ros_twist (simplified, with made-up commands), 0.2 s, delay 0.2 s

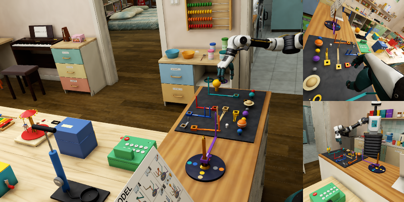R 467 -462 174, -5 15 -99, 92 39 1, 50, tips 15 14 124, 24 80 125, 7 80 125, -10 40 66, -22 39 60. Base. Camera 1019 1016 894, -5 -88 -46, -98 13 -13

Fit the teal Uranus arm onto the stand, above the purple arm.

twist: {linear: {x: -0.002, y: 0.002, z: 0.002}, angular: {x: 0.00, y: 0.00, z: 0.00}}
gripper: {position: 0.050}
thumb: {thumb_x: 0.000, thumb_y: 0.000, thumb_z: 0.000}
index: {index_x: 0.000, index_y: 0.000, index_z: 0.000}
middle: {middle_x: 0.000, middle_y: 0.000, middle_z: 0.000}
ring: {ring_x: 0.000, ring_y: 0.000, ring_z: 0.000}
little: {little_x: 0.000, little_y: 0.000, little_z: 0.000}
cmd_vel: {linear: {x: -0.018, y: -0.022}, angular: {z: -0.06}}
